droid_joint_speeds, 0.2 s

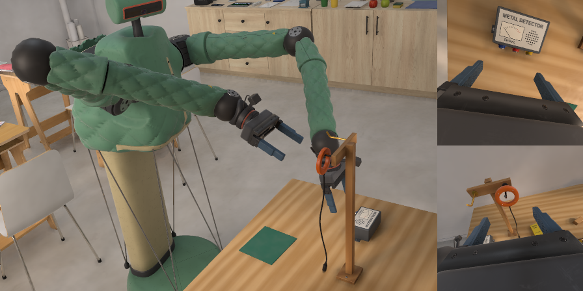R joints -27 125 20 122 33 -45 101, 813 -438 423, 89 -15 -44, -16 -99 1, 92. L joints 97 4 -119 77 -90 57 -115, 879 -166 88, 24 -4 -97, -15 -99 0, 110. Torso joints 706. Camera 1198 -1467 1009, -45 77 -46, 89 44 -12

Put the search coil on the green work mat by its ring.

[-0.38, -0.02, 0.25, -0.13, -0.47, -0.10, 0.27, 0.16, -0.14, -0.07, -0.05, -0.12, -0.12, -0.11, 0.00, 0.00, 0.001]
